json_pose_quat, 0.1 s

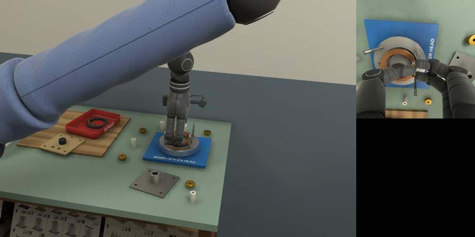R 393 -701 58, 0 0 -100, -93 36 0, 0, tips 0 -11 157, 15 8 159, -15 8 159. Base. Camera -600 -508 620, 89 -17 -43, -17 -98 4
{"arm": {"position": [0.393, -0.701, 0.058], "rotation": [0.002, 0.565, -0.825, -0.001], "gripper": 0.000, "thumb": [0.000, -0.011, 0.157], "index": [0.015, 0.008, 0.159], "middle": [-0.015, 0.008, 0.159]}, "base": [0.000, 0.000, 0.000]}

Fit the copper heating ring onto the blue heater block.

{"arm": {"position": [0.393, -0.700, 0.057], "rotation": [0.019, 0.543, -0.839, -0.011], "thumb": [0.000, -0.002, 0.152], "index": [0.015, 0.001, 0.155], "middle": [-0.015, -0.001, 0.154]}}
